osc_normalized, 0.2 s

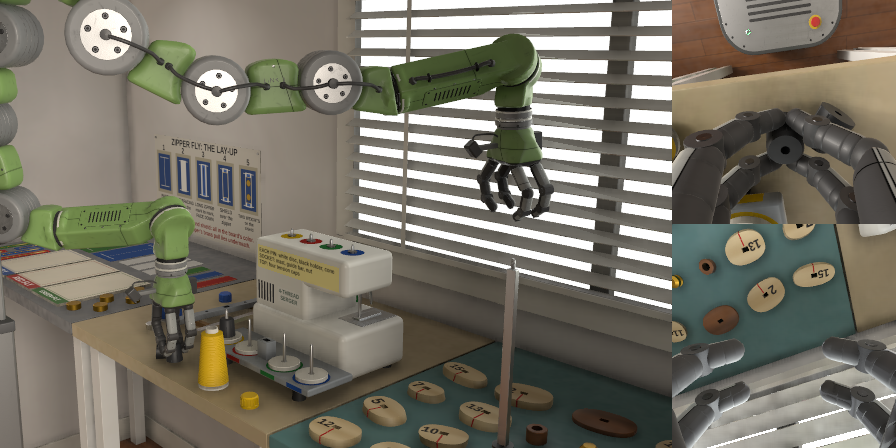R 642 -528 332, 10 0 -99, 34 94 4, 54, tips 18 -35 135, 18 35 134, -18 35 135, -18 -35 135. L 284 -12 34, 0 0 -100, 16 99 0, 0, tips 19 9 145, 18 -7 145, -18 -8 145, -18 9 145. Base. Camera -482 -1276 606, 67 71 -22, 73 -69 1

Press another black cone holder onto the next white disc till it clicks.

[0.000, 0.000, 0.000, 0.000, 0.000, 0.000, 0.15, 0.000, 0.000, 0.000, 0.000, 0.000, 0.000, 0.000, 0.000, 0.000, 0.000, 0.000, 0.000, 0.001, 0.002, 0.107, 0.001, 0.000, -0.028, 1.00, 0.000, 0.000, 0.000, 0.000, 0.000, 0.000, 0.000, 0.000, 0.000, 0.000, 0.000, 0.000, 0.000, 0.000, 0.000]
